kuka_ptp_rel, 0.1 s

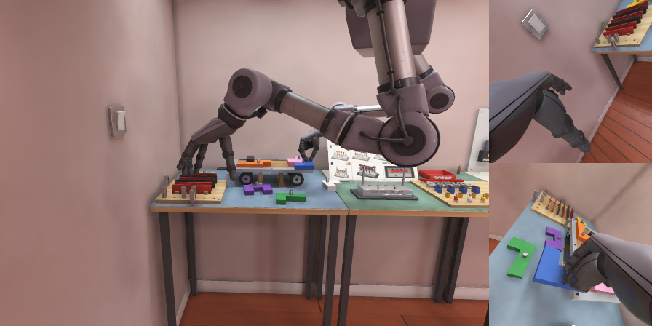R joints -42 18 127 10 -46 8, 263 -312 139, 2 2 -100, 100 8 2, 5, tips 15 36 124, 21 56 126, 5 56 125, -12 43 55, -28 41 50. L joints -22 7 134 1 -76 0, 340 301 222, -1 9 -100, -100 4 2, 96, tips 15 12 123, 26 -105 124, 5 -106 125, -16 -106 122, -40 -102 103. Torso joints 649. Base. Camera -32 861 415, 44 -86 -24, -89 -45 0

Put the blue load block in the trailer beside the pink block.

R: PTP_REL {A1 1.35, A2 -1.69, A3 -0.72, A4 -4.04, A5 -1.45, A6 5.04}
R: GRIP(0.0)
